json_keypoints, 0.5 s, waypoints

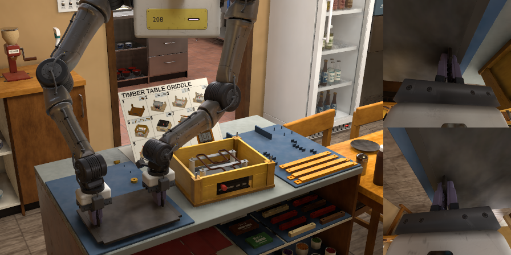R 496 -249 44, 0 0 -100, -50 87 0, 6. L 388 -60 43, 0 0 -100, -50 87 0, 6. Base. Camera 1704 32 846, -92 1 -38, 1 100 0
{"right": {"points": [495.4, -249.4, 163.9, 502.1, -260.5, 43.9, 489.1, -238.0, 43.9]}, "left": {"points": [387.5, -59.8, 163.1, 381.3, -48.6, 43.1, 394.3, -71.0, 43.1]}, "base": [0.0, 0.0, 0.000]}

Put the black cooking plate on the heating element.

{"right": {"points": [479.7, -227.4, 260.8, 484.6, -235.8, 140.8, 474.8, -218.4, 140.8]}, "left": {"points": [372.6, -37.5, 261.0, 368.3, -29.0, 140.9, 378.2, -46.3, 141.0]}, "base": [-0.1, 0.0, 0.000]}
